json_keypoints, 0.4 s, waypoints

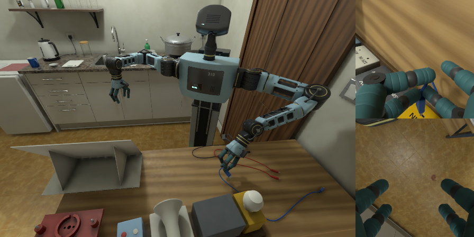R 236 -500 171, 0 -1 -100, 98 -22 0, 64, tips 19 -40 131, 19 40 131, -19 40 131, -19 -39 131. L 458 193 88, 55 -38 -74, -56 48 -67, 11, tips 19 40 131, 19 13 111, -19 1 124, -19 17 131. Base. Camera 942 157 697, -74 -28 -61, -36 93 2
{"right": {"points": [235.6, -499.0, 291.3, 195.1, -490.7, 171.1, 276.7, -509.1, 171.5], "thumb": [18.6, -39.9, 131.3], "index": [18.6, 40.0, 131.1], "middle": [-18.6, 40.2, 131.0], "ring": [-18.6, -39.4, 131.5]}, "left": {"points": [391.3, 239.4, 176.8, 449.0, 200.8, 77.8, 466.3, 186.0, 98.3], "thumb": [18.6, 40.1, 131.5], "index": [18.6, 13.3, 110.8], "middle": [-18.6, 0.7, 124.4], "ring": [-18.6, 16.9, 130.6]}, "base": [0.0, 0.0, 0.000]}

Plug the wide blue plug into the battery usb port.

{"right": {"points": [236.4, -500.4, 292.4, 195.5, -491.1, 172.5, 277.3, -509.1, 172.4], "thumb": [18.6, -39.9, 131.2], "index": [18.6, 40.0, 131.5], "middle": [-18.6, 40.8, 130.6], "ring": [-18.6, -39.7, 131.5]}, "left": {"points": [416.5, 196.7, 159.6, 471.2, 125.5, 78.6, 480.2, 110.7, 103.3], "thumb": [18.6, 40.0, 131.4], "index": [18.6, 13.7, 110.8], "middle": [-18.6, 8.6, 120.2], "ring": [-18.6, 0.5, 123.9]}, "base": [0.1, 0.2, -0.001]}
